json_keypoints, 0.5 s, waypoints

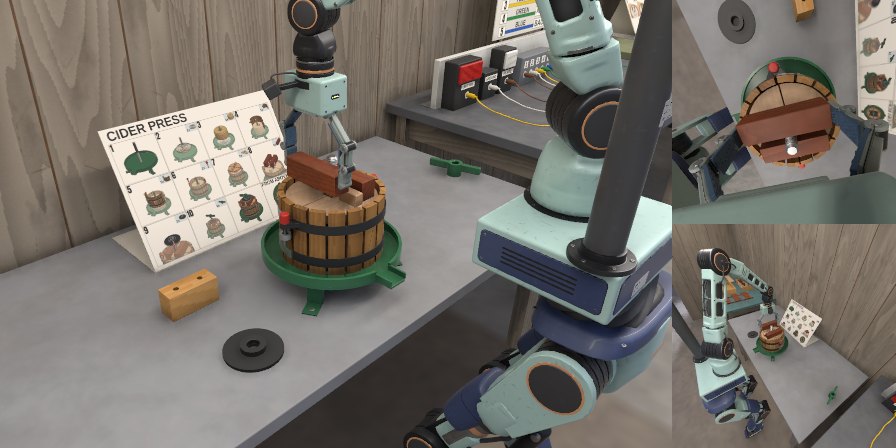R 408 215 235, 0 0 -100, 100 2 0, 129. Base. Camera -310 859 671, 63 -61 -49, -69 -72 1
{"arm": {"points": [408.8, 215.5, 354.6, 333.8, 213.6, 235.0, 482.7, 216.3, 234.3]}, "base": [0.0, 0.0, 0.000]}

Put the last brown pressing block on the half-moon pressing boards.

{"arm": {"points": [410.0, 209.4, 346.4, 339.5, 208.1, 226.7, 479.2, 211.4, 226.0]}, "base": [0.0, 0.2, 0.000]}
